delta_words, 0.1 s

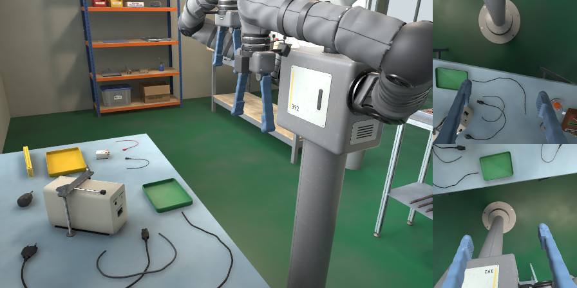R 38 183 1091, 0 100 0, -45 0 89, 124. L 89 259 798, 0 100 0, 45 0 -89, 124. Camera 591, 0 38 93, 100 -1 0

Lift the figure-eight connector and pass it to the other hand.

L close 15
